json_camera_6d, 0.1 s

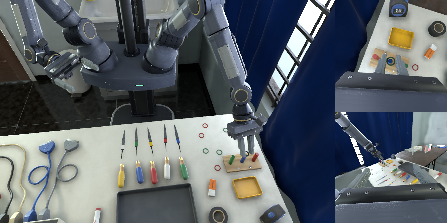R -292 -119 798, 86 44 -27, -51 67 -53, 110. L 287 147 829, 19 94 29, -94 26 -22, 23. Camera 1616, 0 -64 -77
{"right": {"position": [-0.292, -0.119, 0.798], "rotation": [0.052, -0.596, -0.802, -0.511, 0.674, -0.534], "gripper": 0.110}, "left": {"position": [0.287, 0.147, 0.829], "rotation": [0.283, 0.227, -0.932, -0.940, 0.261, -0.222], "gripper": 0.023}}

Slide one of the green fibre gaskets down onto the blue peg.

{"right": {"position": [-0.292, -0.120, 0.798], "rotation": [0.051, -0.597, -0.801, -0.511, 0.674, -0.534], "gripper": 0.110}, "left": {"position": [0.288, 0.148, 0.832], "rotation": [0.282, 0.225, -0.933, -0.939, 0.262, -0.221], "gripper": 0.022}}
